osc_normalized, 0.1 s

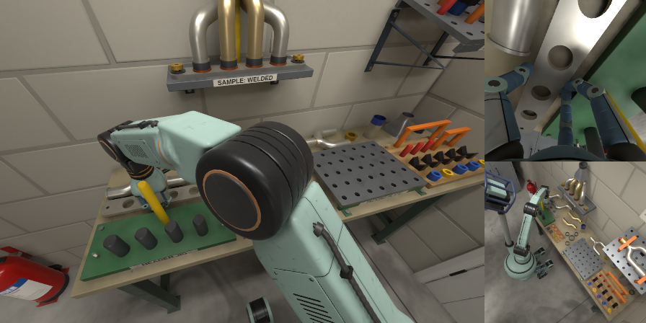R 465 368 783, -1 0 -100, -100 -1 1, 33, tips 0 -61 146, 4 5 146, -5 5 146. Base. Head -14 45. Camera 99 191 1281, 69 -18 -70, -25 -97 0

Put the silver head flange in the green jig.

[0.007, 0.018, 0.104, -0.003, 0.002, 0.000, 0.41, 0.000, 0.000, 0.000, 0.000, 0.000, 0.000, 0.000, 0.000, 0.000, 0.000, 0.000, 0.000, 0.000, 0.000]
